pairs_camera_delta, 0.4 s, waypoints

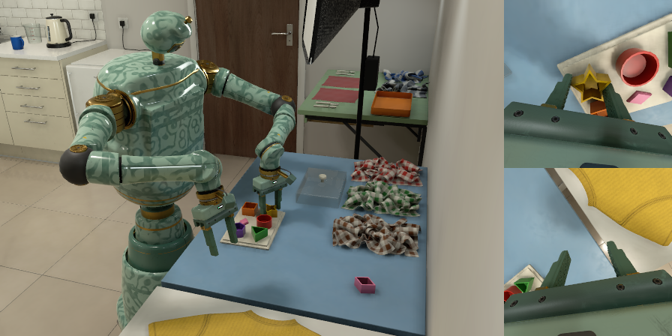R -72 195 1242, 22 94 26, -66 34 -67, 61. L 62 135 1631, 3 91 42, -80 27 -54, 52. Base. Camera 1638, -2 -90 -43

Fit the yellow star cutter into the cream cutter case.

R: position x=+0 y=+0 z=+0 rotation rx=+0.2 ry=+0.0 rz=+0.1 | L: position x=+0 y=+0 z=+0 rotation rx=+0.2 ry=-0.5 rz=+0.0 grip=+15
